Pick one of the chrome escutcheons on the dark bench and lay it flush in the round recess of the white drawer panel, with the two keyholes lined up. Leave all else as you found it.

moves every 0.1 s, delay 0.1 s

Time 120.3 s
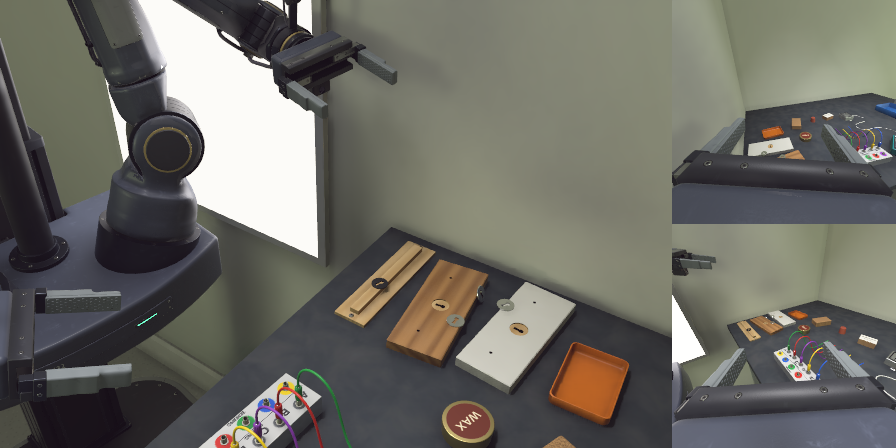C535 R446622373592524532535493406110e350546376 L507595459562510422422512439110e412541487

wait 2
L501503500500500502500
L504507499500500505500e504500507
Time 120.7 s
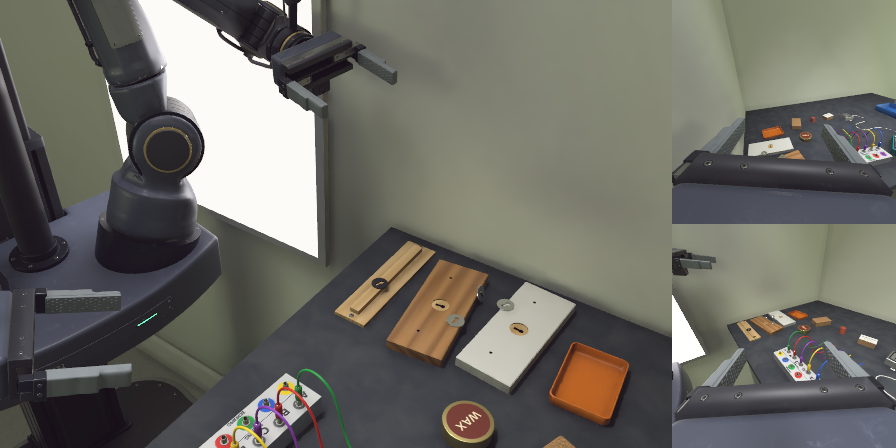C535 R446622373592524532535493406110e350546376 L508596459562511422422512439110e413541487

L507513497500499508500e506500513
R499499501 L508518495500499511500e509500516
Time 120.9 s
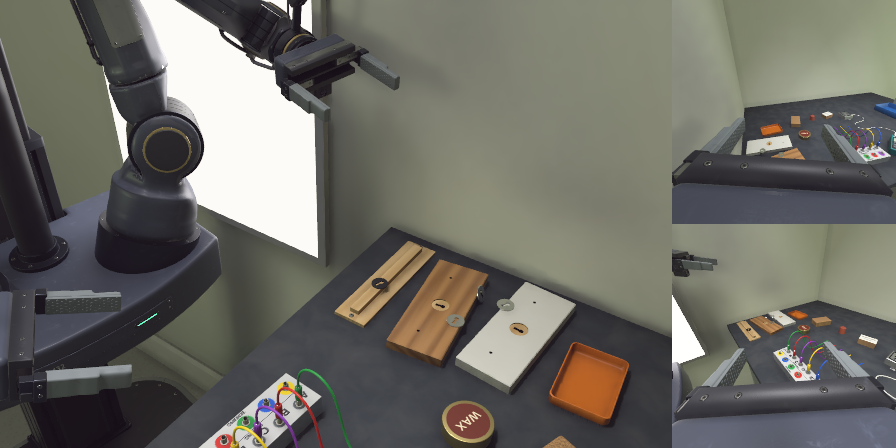C535 R446622373592524532535493406110e350546376 L509598458562514423421508439110e414541490

L509523492501499514500e513500518
L511529490502499516500e517500520
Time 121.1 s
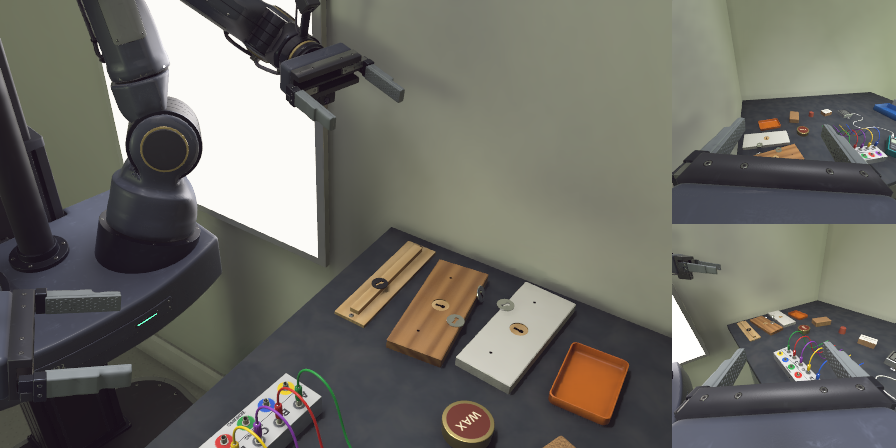C535 R446622373592524532535493406110e350545376 L511603457560520423421500438110e417540493

L511533488503498518500e521501522
L511536487504497519500e524501521
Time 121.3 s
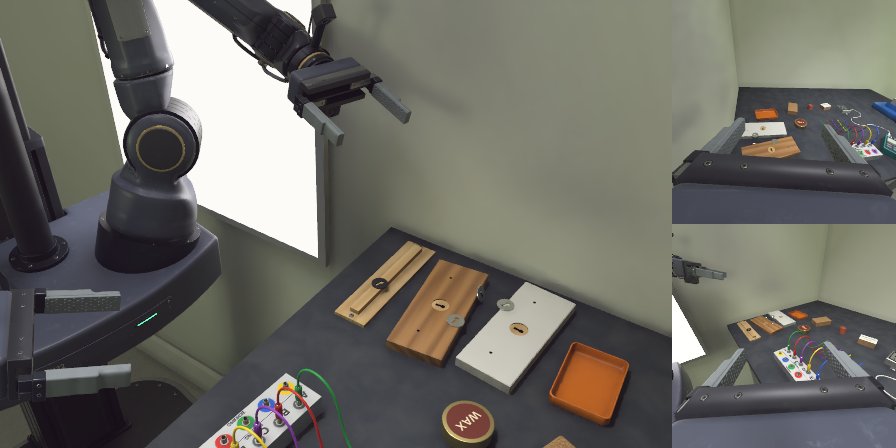C535 R446622373592524532535493406110e350546376 L514610454558529424422491437110e421541498

L510538484506497519500e528502519
L509540483508496519500e531503516
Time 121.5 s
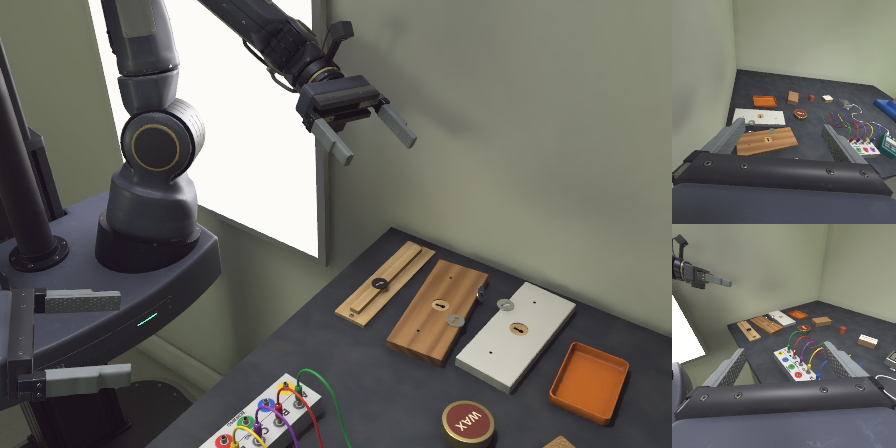C535 R446622373592524532535493406110e350546376 L516618451555540426426483435110e427541502

L508539481510495517500e533503512
L507538480512494515500e536502507
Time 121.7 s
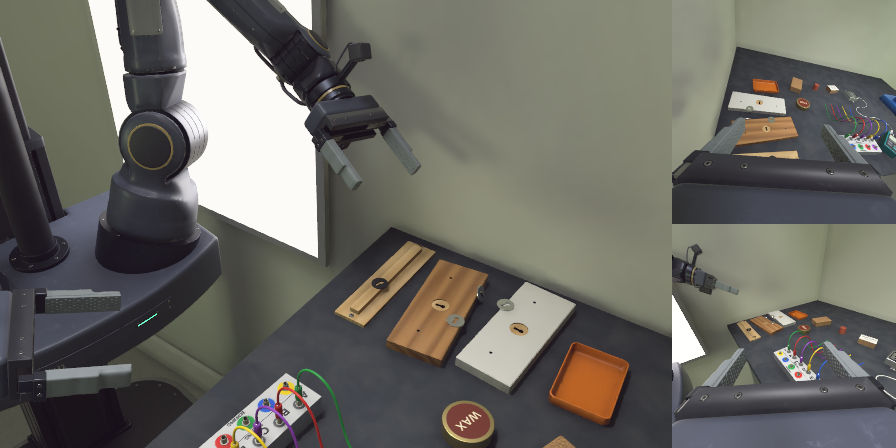C535 R446622373592524532535493406110e350546376 L518626447551552431430478432110e434542505

L506534480513493512500e535503501
L506530480513492508500e534503495
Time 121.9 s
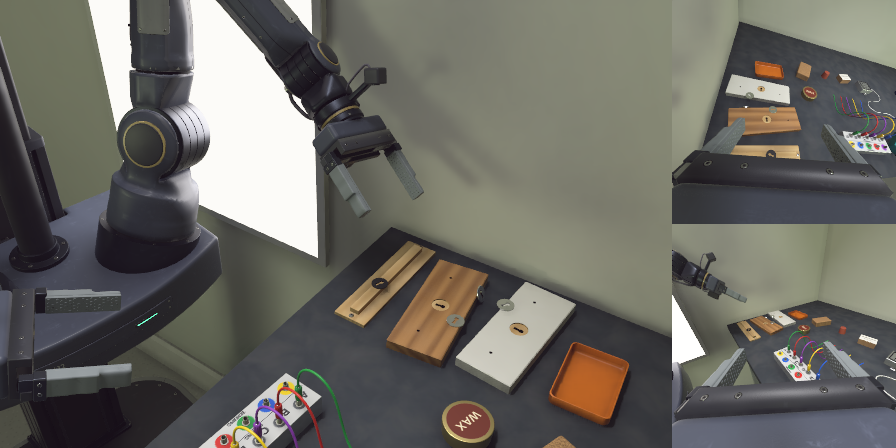C535 R446622373592524532535493406110e350545376 L519633443549562439436478427110e442542505

L506525480513492505500e533503490
L506519480512492501500
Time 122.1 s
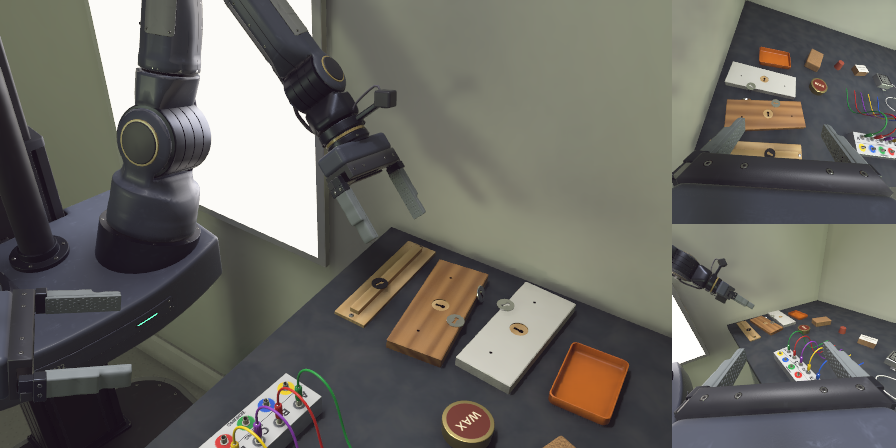C535 R446622373592524532535493406110e350546376 L521639438549570448441483421110e449543503

L506512480511492498500
L504507480509493496500
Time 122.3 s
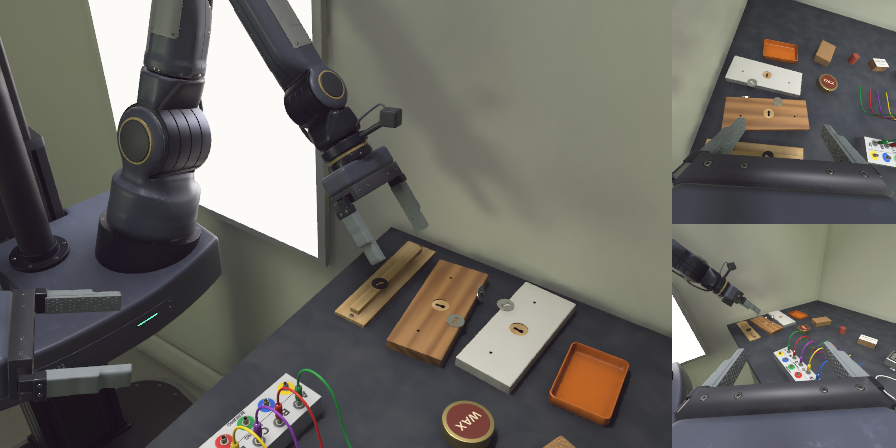C535 R446622373592524532535493406110e350545376 L522642434553573456445490417110e455543499

L503501480508493494500e516501479
L503497480506494492500e513500476
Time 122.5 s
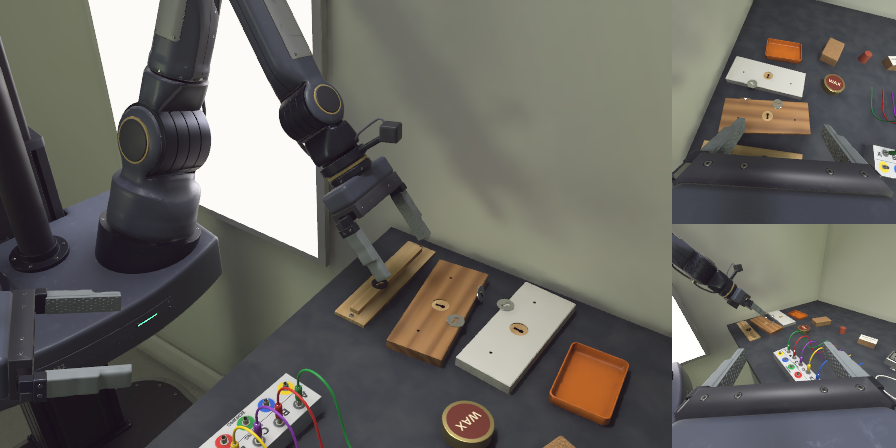C535 R446622373592524532534493406110e350546376 L523643430557573463449497414110e458543495

L502494481504495491500e509499478
L502492483502496491500e507500481
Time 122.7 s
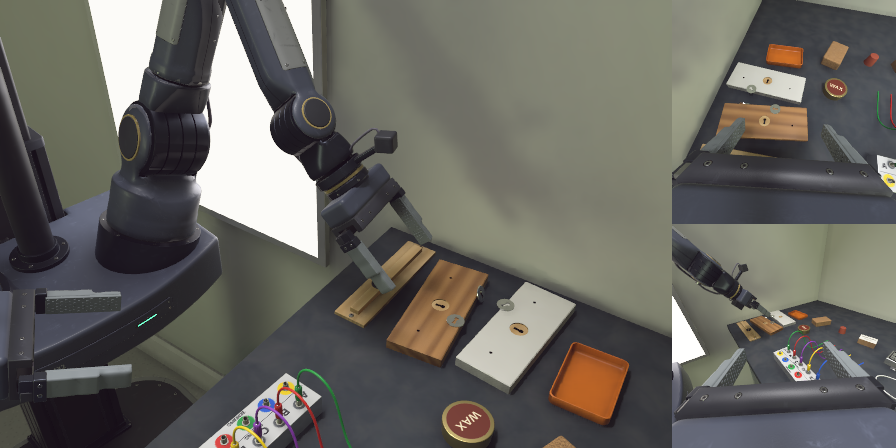C535 R446622373592524532535493406110e350545376 L524642426563571468452503412110e460543490

L500492486502497492500e504500485
L500493490501498494500e502500488
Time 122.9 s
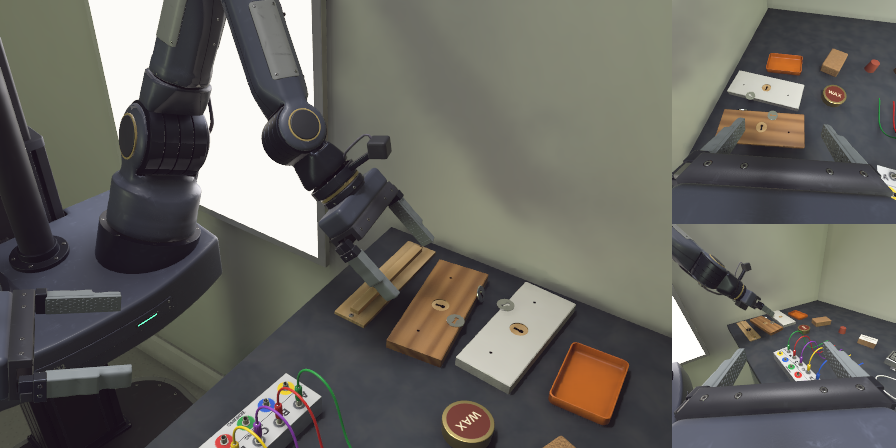C535 R446622373592524532535493406110e349546376 L524640422568567471455507411110e461543487

L499495493500499496500
hold
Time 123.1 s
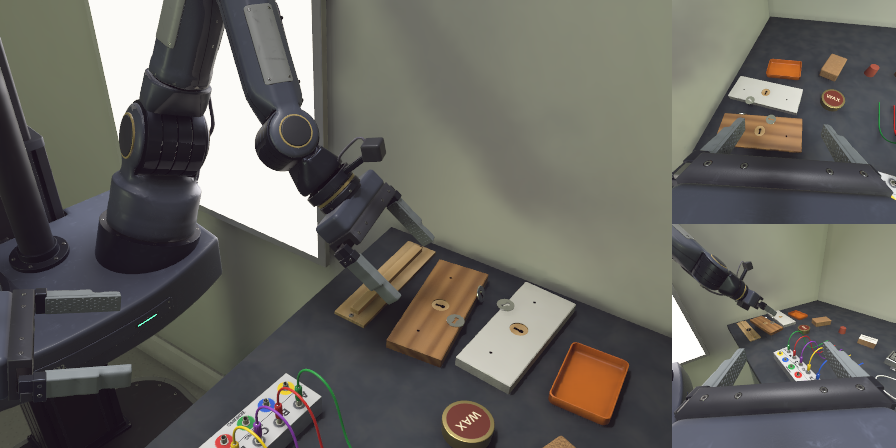C535 R446622373592524532535493406110e349546376 L524639421570565471456508411110e462543485

L499498500
hold
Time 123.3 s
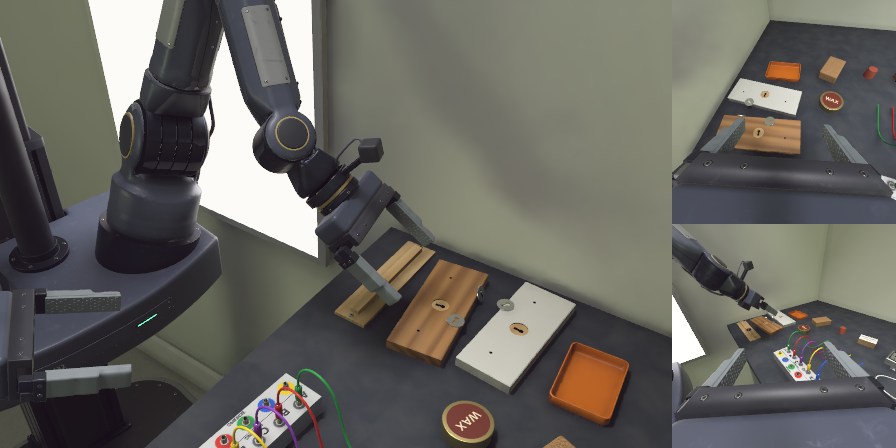C535 R446622373592524532535493406110e349546376 L524639420570565471456508411110e462543485

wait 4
L499499501
hold
hold
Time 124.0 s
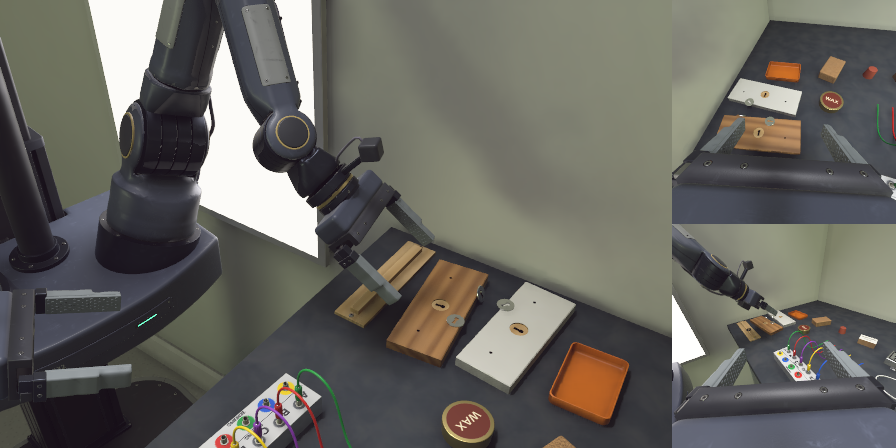C535 R446622373592524532535493406110e349546376 L524639421570565471456508411110e461543486

hold
L504500502500495500460
L510501504499490500460
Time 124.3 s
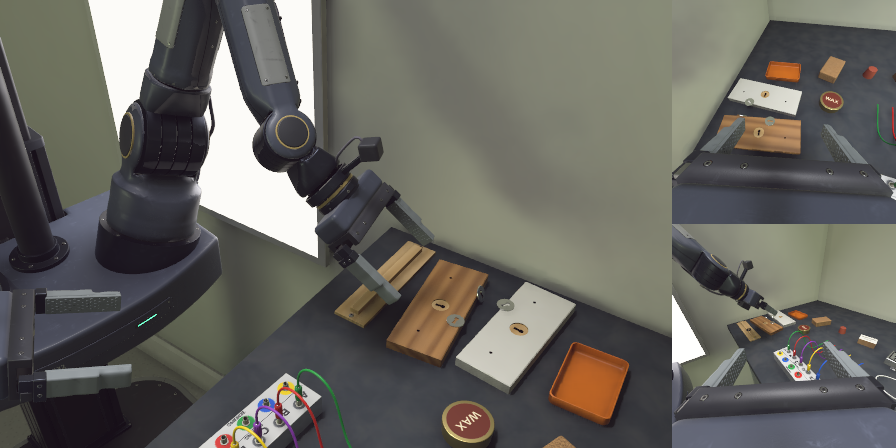C535 R446622373592524532535493406110e349546376 L524639421570565472456508410110e462543485

L516502506499485500460
L519503507498483500500
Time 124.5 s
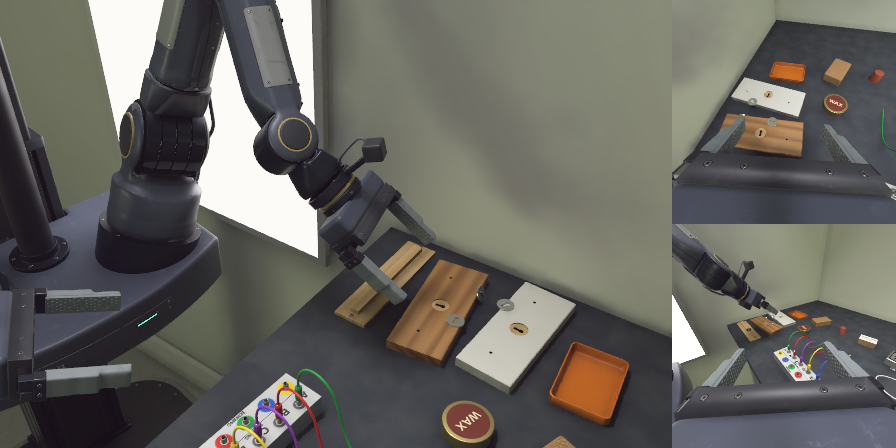C535 R446622373592524532535493406110e350546376 L527640421573565477464508407110e463543482

L520503507498481500460
L521503508498480500460
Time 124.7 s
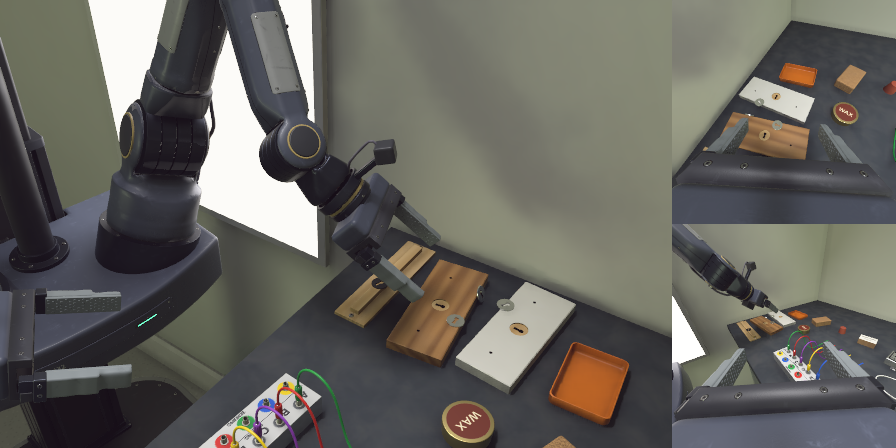C535 R446622373592524532535493406110e349546376 L531640423575565486477506403086e465544477

L520503508499481500460
L520503508499481500468
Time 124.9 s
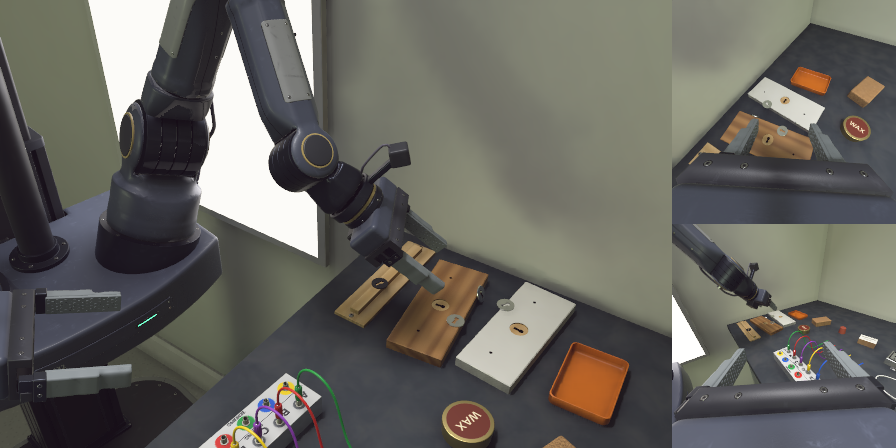C535 R446622373592524532535493406110e349546376 L536641424576565496491505401058e468546472

L520503508498481500500
L521504508498480500500
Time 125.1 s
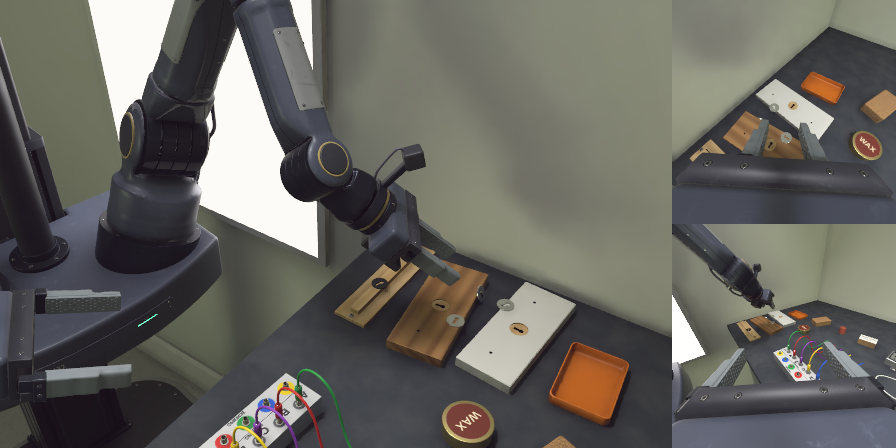C535 R446622373592524532535493406110e349546376 L540642426576565506504504400033e470547468

L521506508498481500500
L522508508498481500500
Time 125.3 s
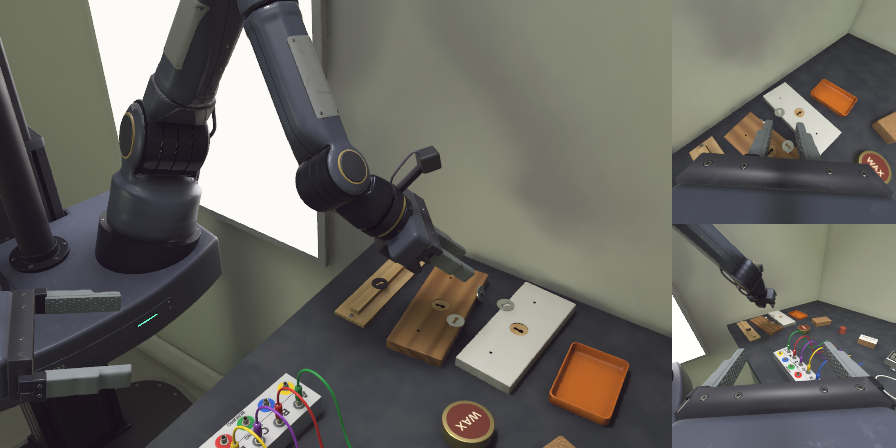C535 R446622373592524532535493406110e349546376 L544643427574565516519503402033e472549463

L523511508499482500500
L523513508499483500500
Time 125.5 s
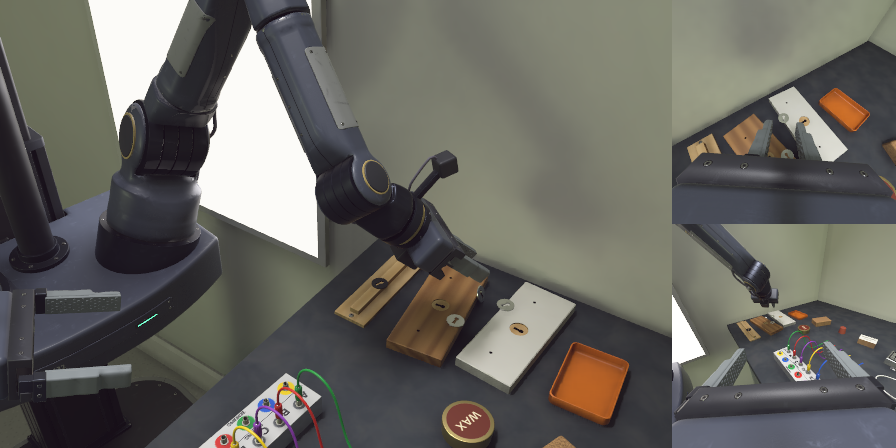C535 R446622373592524532535493406110e349546376 L549645429571566525532502405033e476552459

L523516507499486500500
L521517506499490500500
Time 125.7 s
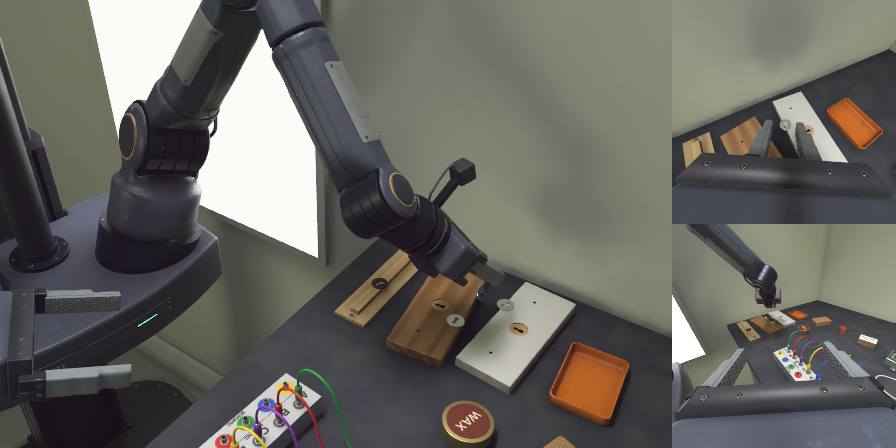C535 R446622373592524532534493406110e349546376 L554648430567566533543501410033e479556455

L516515505499493499500
L510509503499496499500
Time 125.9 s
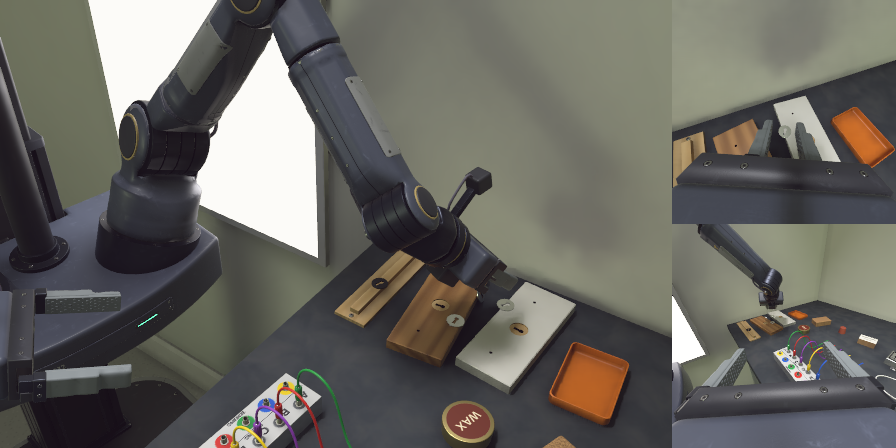C535 R446622373592524532535493406110e349546376 L558652431565566537549501413033e482560452

L504504502
L501501501
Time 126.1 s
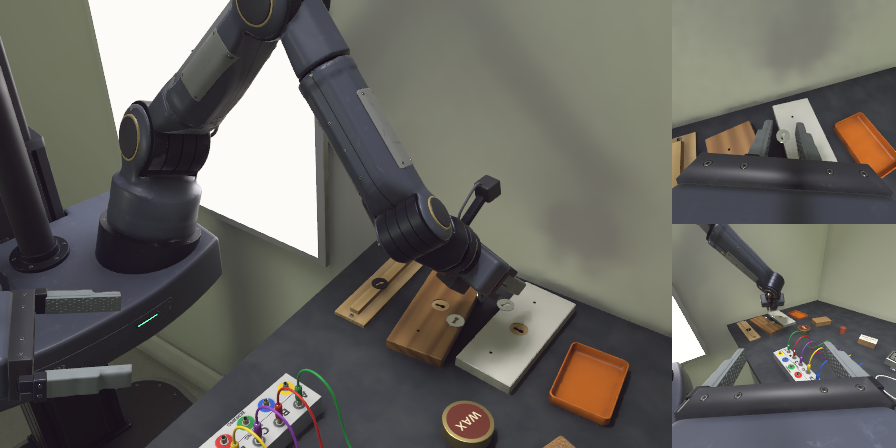C535 R446622373592524532535493406110e349546376 L560654432565566538551500414033e483561451

hold
hold
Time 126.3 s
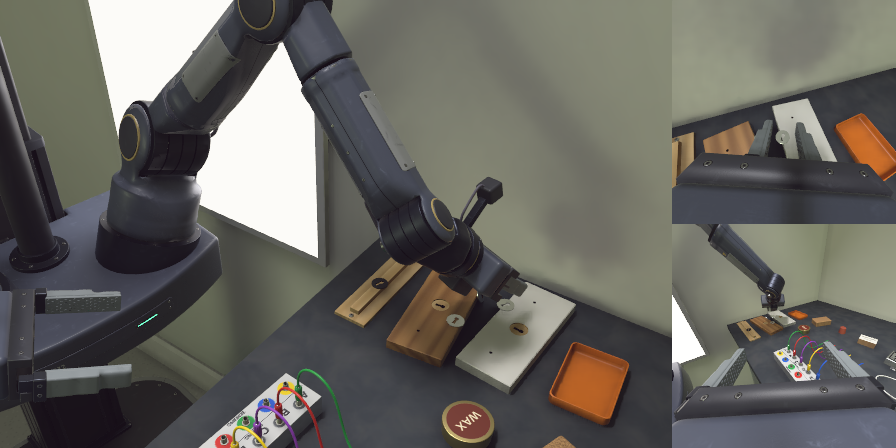C535 R446622373592524532535493406110e349546376 L560654432565566538551500414033e483561451

hold
L500500501
L500502501
L500505501
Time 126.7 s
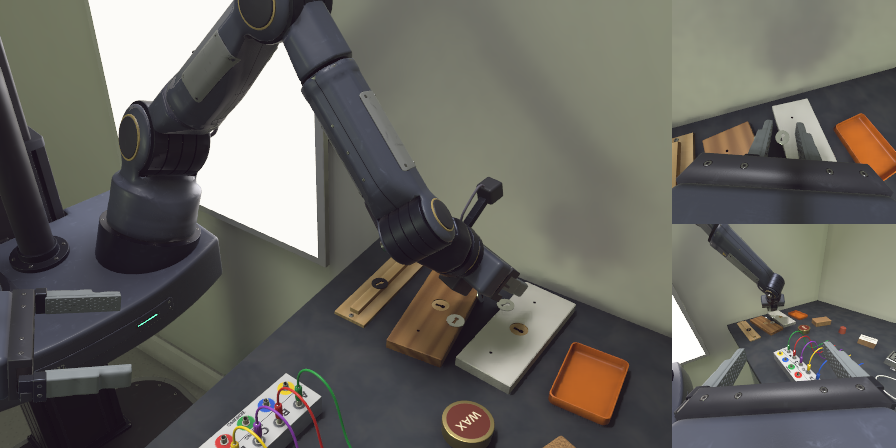C535 R446622373592524532535493406110e349546376 L560654432565566538551500414033e483561451

L500506501
L500506501
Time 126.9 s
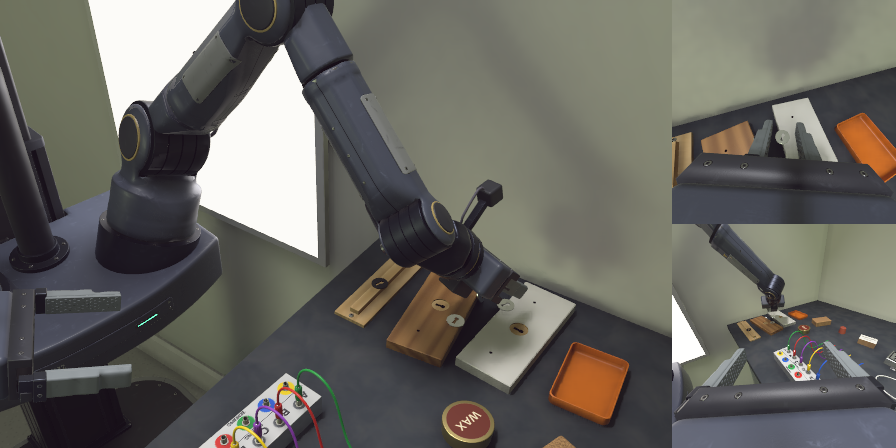C535 R446622373592524532535493406110e349546376 L561656432565566538551500414033e484562450

L500505501
L500505501
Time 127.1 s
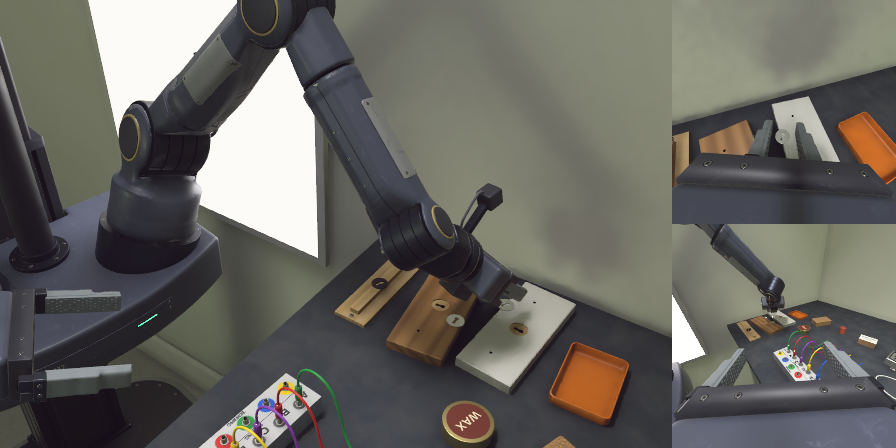C535 R446622373592524532535493406110e349546376 L561657432565566538551500414033e484562450

L501505501
L501505501
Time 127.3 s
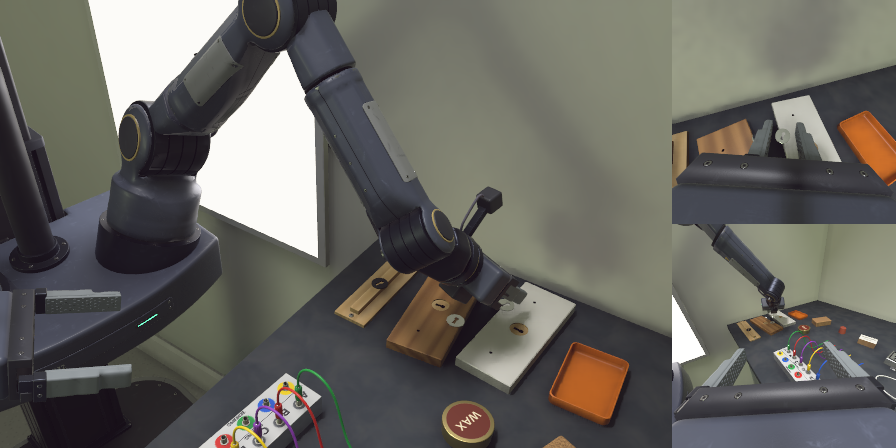C535 R446622373592524532535493406110e349546376 L561658432565566538551500414033e485563449

L501505501
L500505501
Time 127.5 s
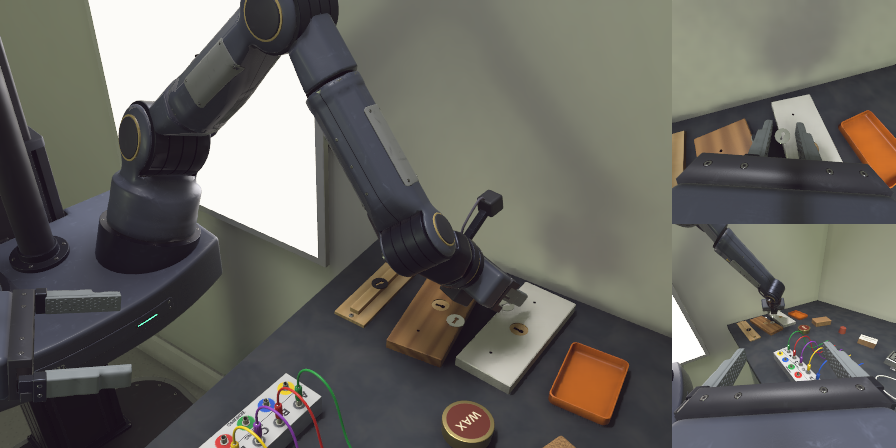C535 R446622373592524532535493406110e349546376 L561659432565566538551500414033e485564449

L500505501
L500505501
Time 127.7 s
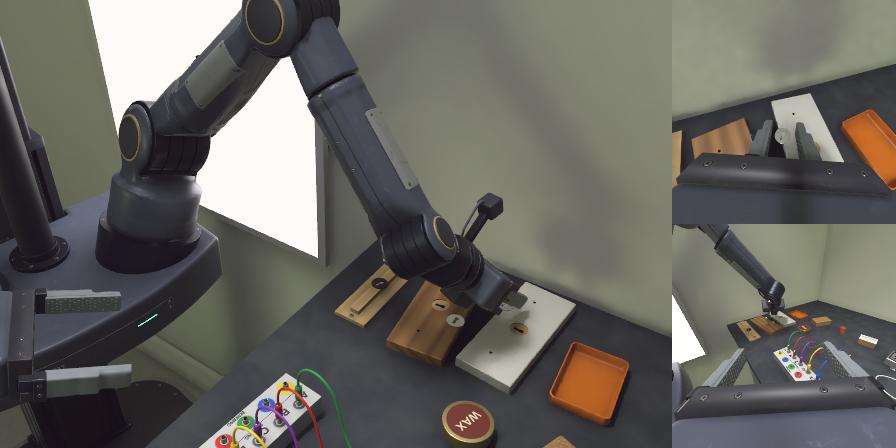C535 R446622373592524532535493406110e349546376 L561661432565566538551500414033e486564448

L500505501
L499503500
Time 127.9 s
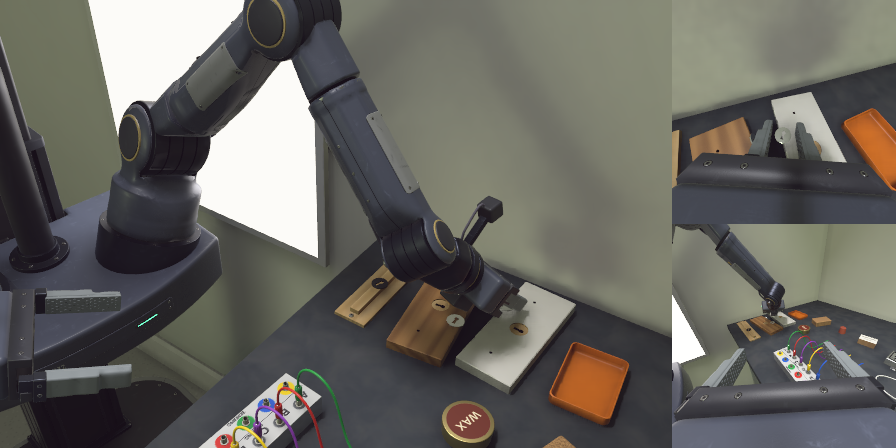C535 R446622373592524532535493406110e349546376 L562662433565566538551500414033e486565448

L499502500
L499501500
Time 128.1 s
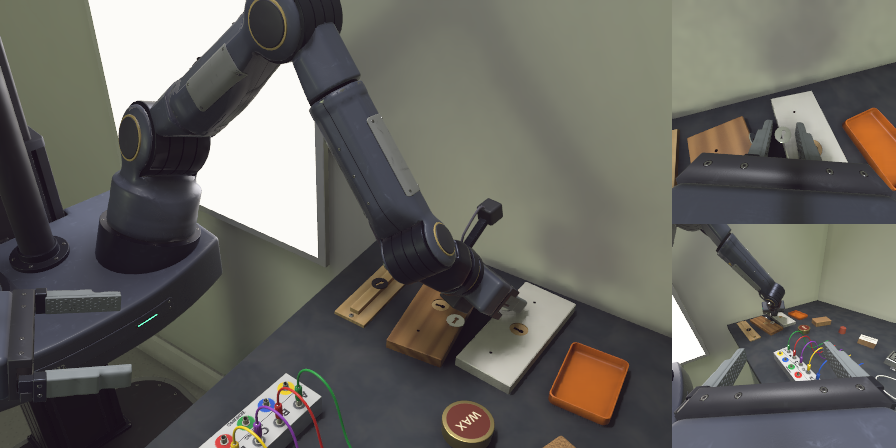C535 R446622373592524532535493406110e349546376 L561662432565566538551500414033e486565447

L500501501
L500501501
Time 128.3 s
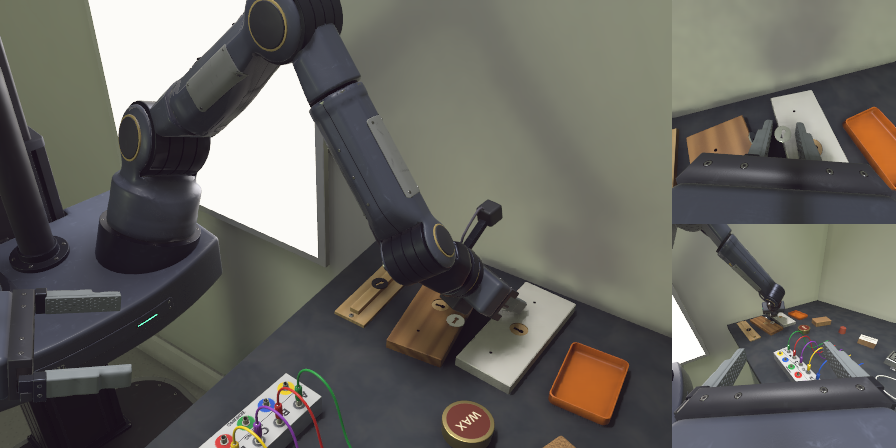C535 R446622373592524532535493406110e349546376 L562663432565566538551500414033e486566447

L499501501
L499501500
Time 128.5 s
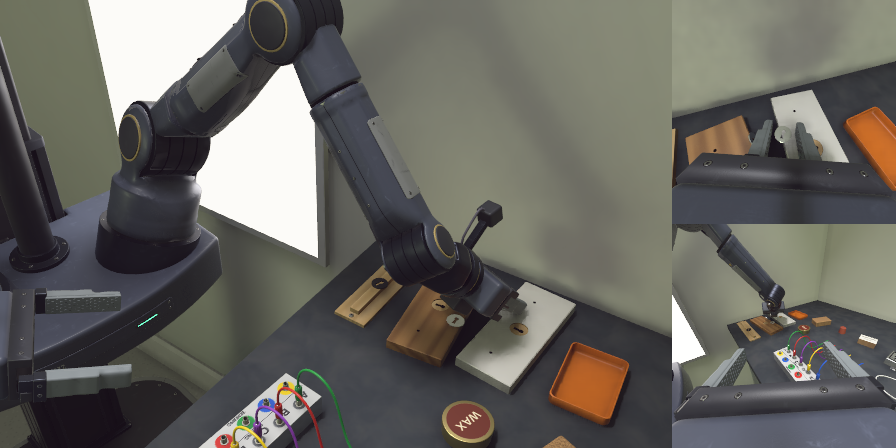C535 R446622373592524532535493406110e349546376 L562663433565566538551500414033e487566447

L499501500
L499502500
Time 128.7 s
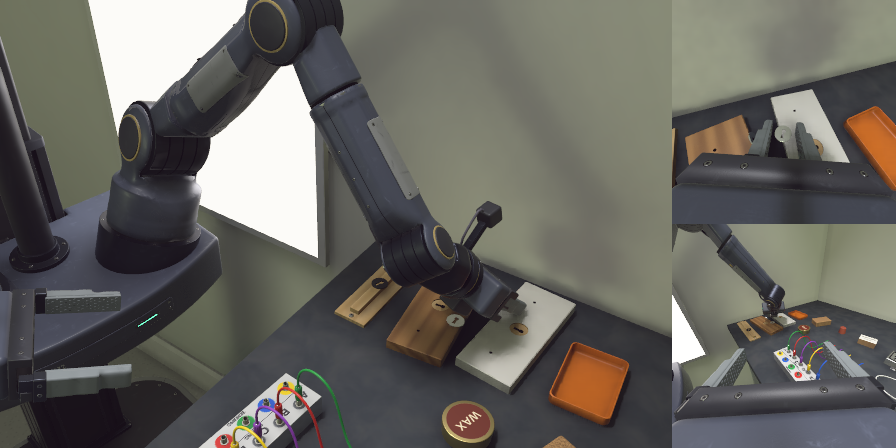C535 R446622373592524532535493406110e349545376 L562663432565566538551500414033e487566447

L499499501
hold
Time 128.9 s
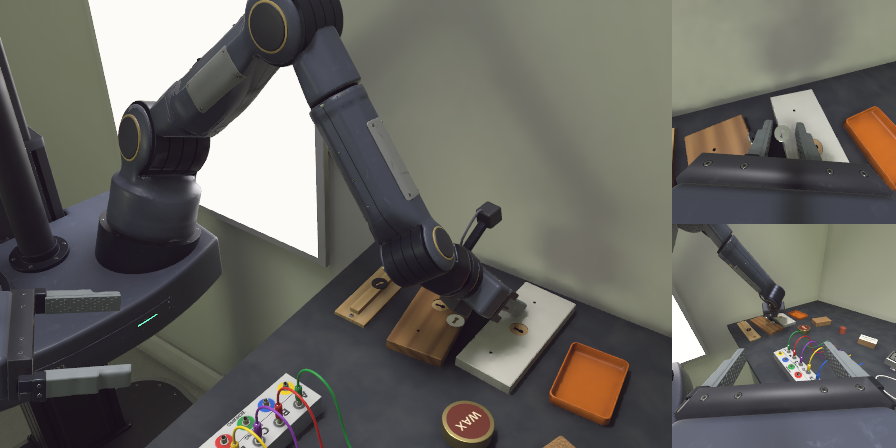C535 R446622373592524532535493406110e349546376 L561663432565566538551500414033e486566447

hold
hold
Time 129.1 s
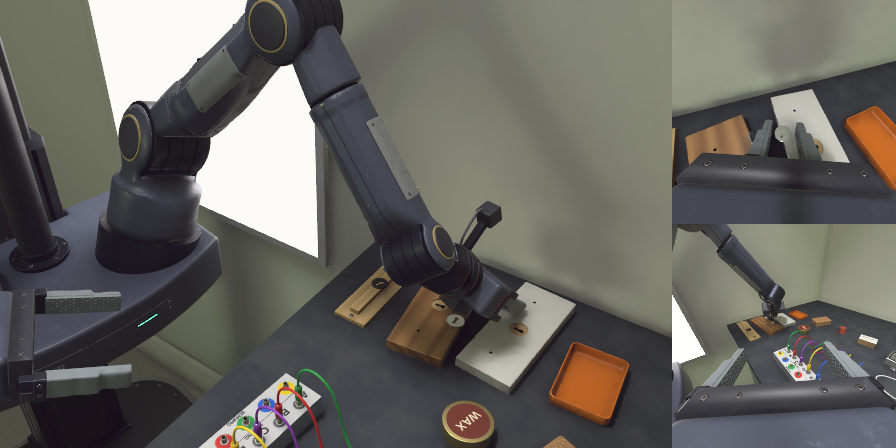C535 R446622373592524532535493406110e349546376 L561663432565566538551500414033e486566447

hold
hold
L500499500500500500496
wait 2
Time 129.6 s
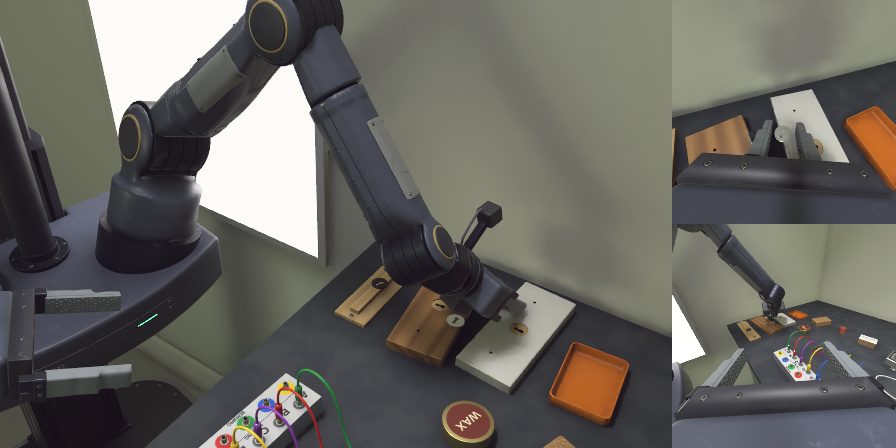C535 R446622373592524532535493406110e349546376 L562663432565566538551500414033e487566447

hold
L499500500500500500496
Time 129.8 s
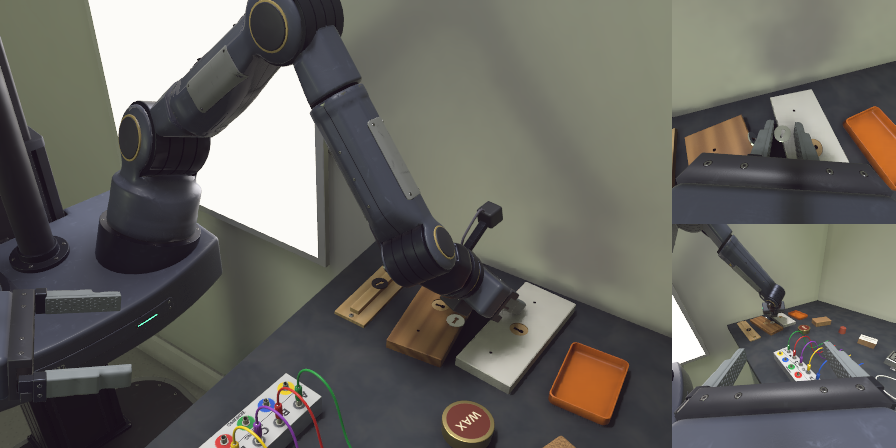C535 R446622373592524532535493406110e349546376 L562663432565566538551500414029e487566447

hold
L499499500500500500496
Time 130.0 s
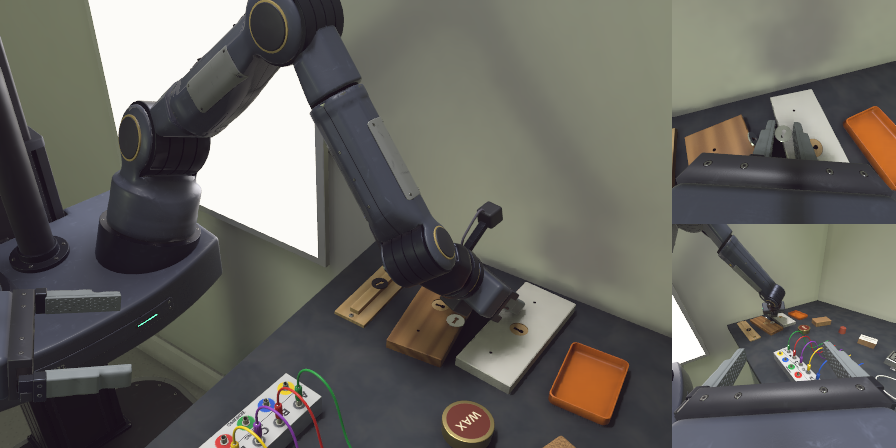C535 R446622373592524532535493406110e349546376 L562663432565566538551500414025e487566447

hold
hold
hold
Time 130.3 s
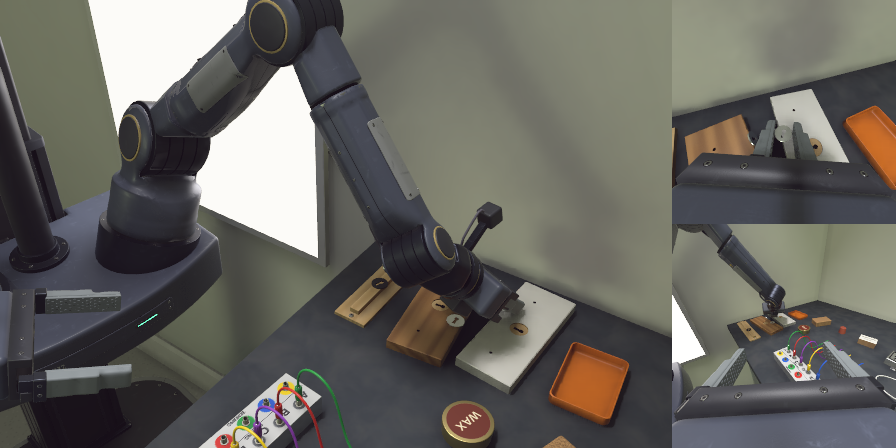C535 R446622373592524532535493406110e349546376 L561663432565566538551500414025e487566447

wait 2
L499496500500502500500
L499493500500504500500
L499492498500508500500
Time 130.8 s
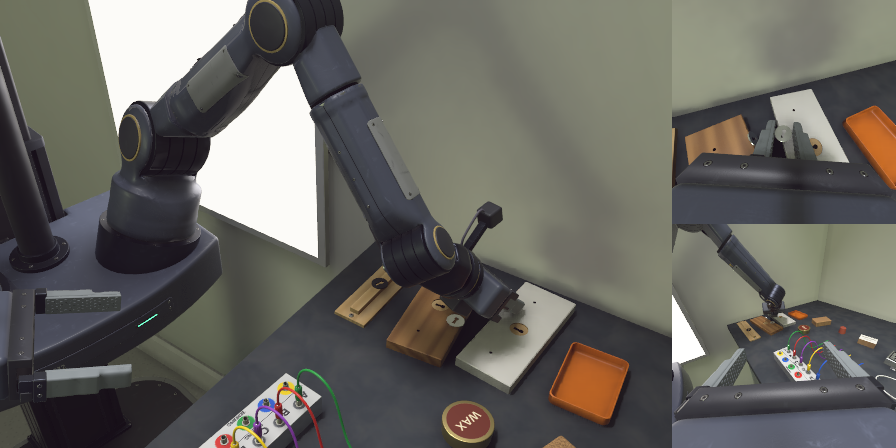C535 R446622373592524532535493406110e349546376 L561662432565566537549500413025e486565448

L499493496500512500500
L499494494500516500500
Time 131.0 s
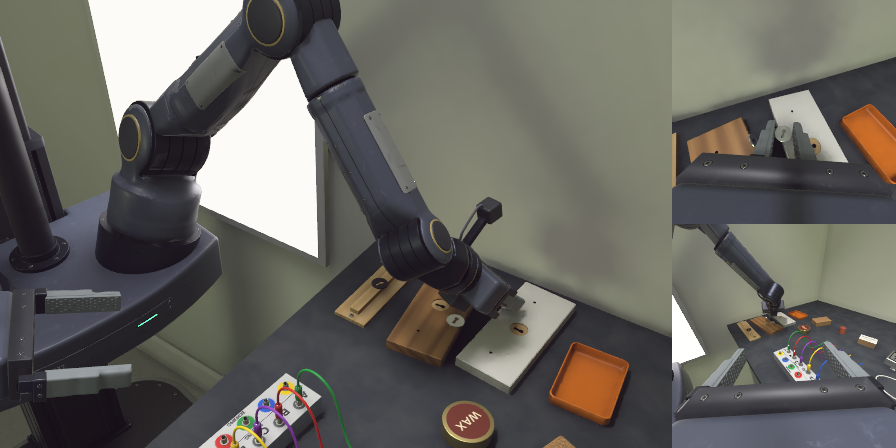C535 R446622373592524532535493406110e349546376 L561661431567566533543500410025e485563450

L498495494500518500500
L497497494500519500500
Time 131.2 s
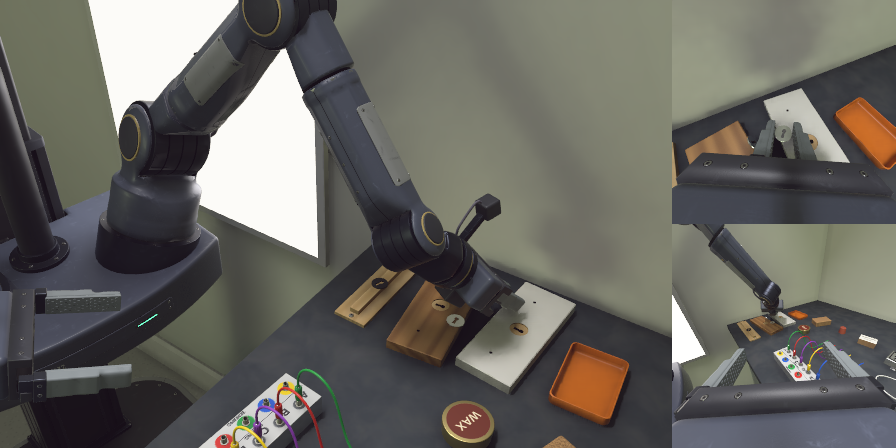C535 R446622373592524532535493406110e349546376 L561660430571566525532500405025e484561452

L497498493499520500500
L497499493499520500500
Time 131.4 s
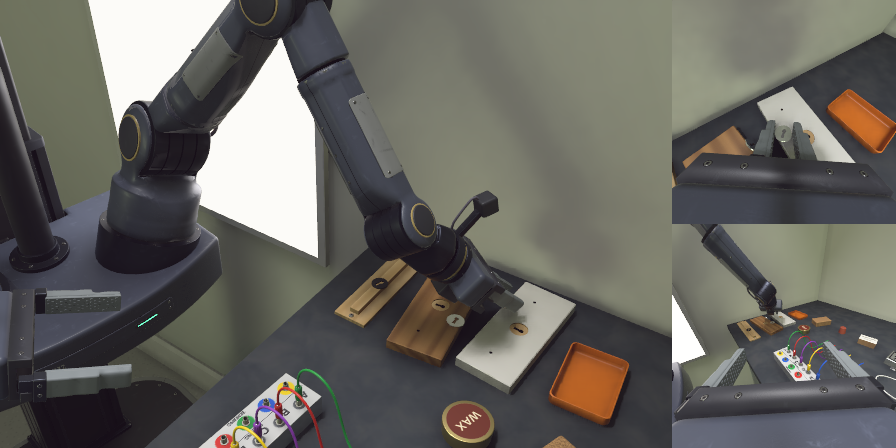C535 R446622373592524532535493406110e349546376 L561659428574566514519500402025e483559455

L497499494500520500500
L497500494500520500500
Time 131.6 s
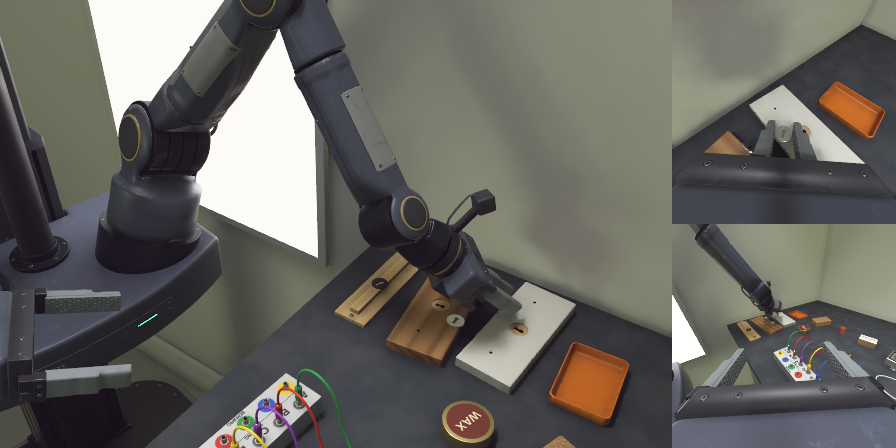C535 R446622373592524532535493406110e349546376 L560659427575566503505500400025e482557458

L497501494500520500500
L498501493500519500500
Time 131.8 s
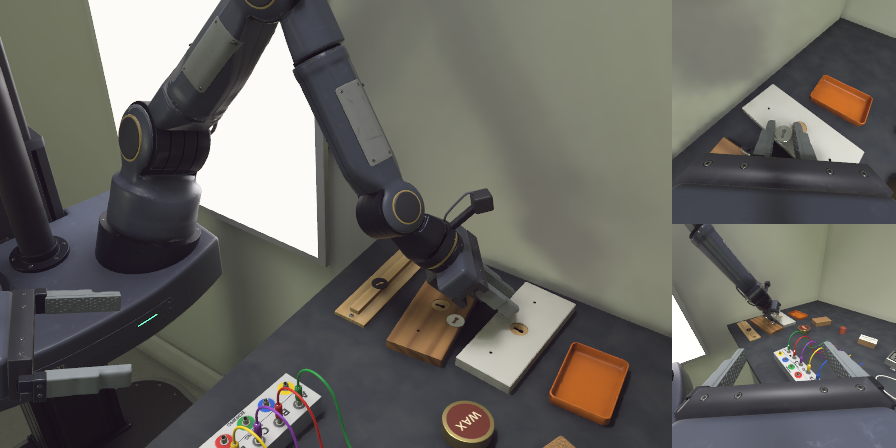C535 R446622373592524532535493406110e349546376 L560659426575566493490500400025e483557462

L498501494500518500500
L497501495499516500500
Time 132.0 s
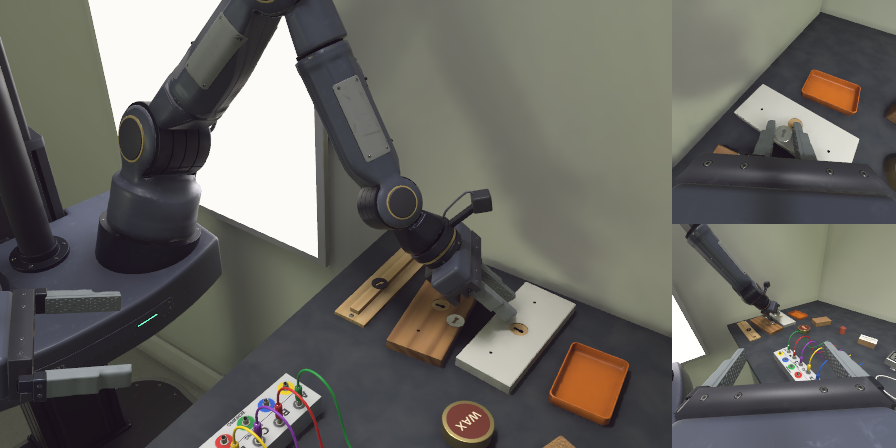C535 R446622373592524532535493406110e349546376 L560660424573566483477501403025e484557466

L496502496499515500500
L498502496500511500500
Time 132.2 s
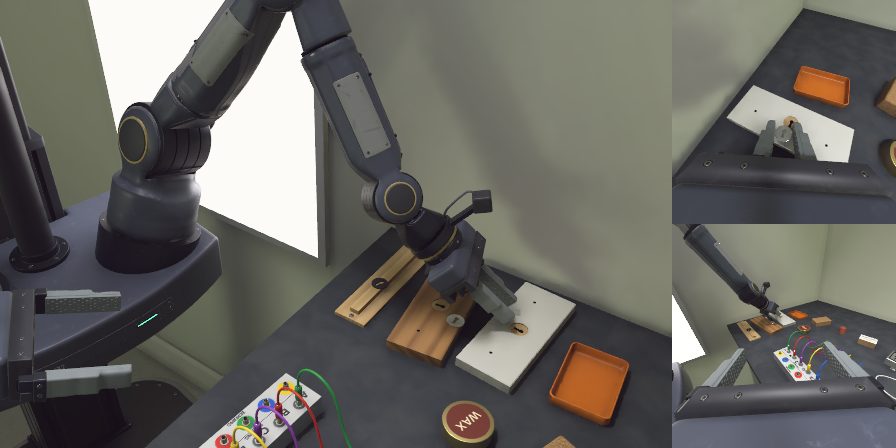C535 R446622373592524532535493406110e349546376 L559660423571566475466500406025e486557471

L498503496500508500500
L498502497500505500500
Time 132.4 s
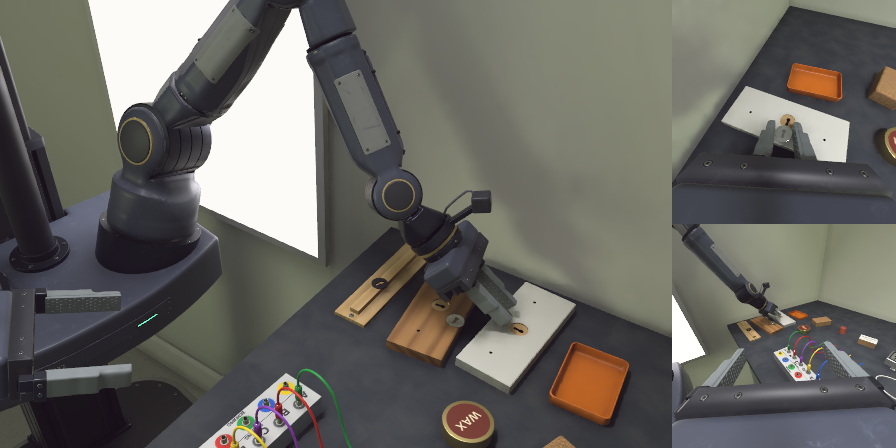C535 R446622373592524532535493406110e349546376 L559661422569566470460500409025e488558473

L499501499500503500500
hold
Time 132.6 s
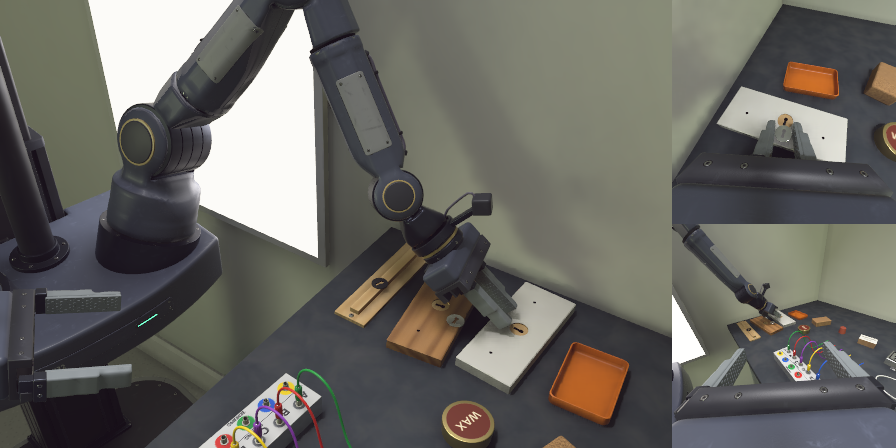C535 R446622373592524532535493406110e349546376 L558662422567566468457500410025e488559474

hold
hold
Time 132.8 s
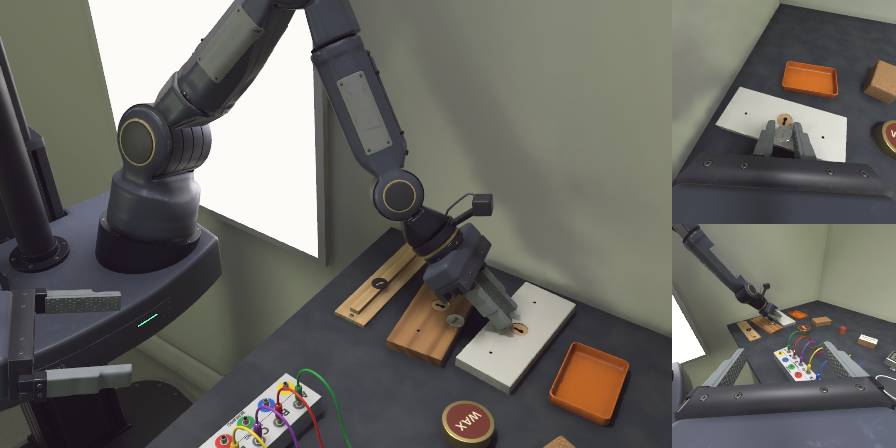C535 R446622373592524532535493406110e349546376 L559662422567566467456500410025e488559474

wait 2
L500499500
L502499499
L503500498
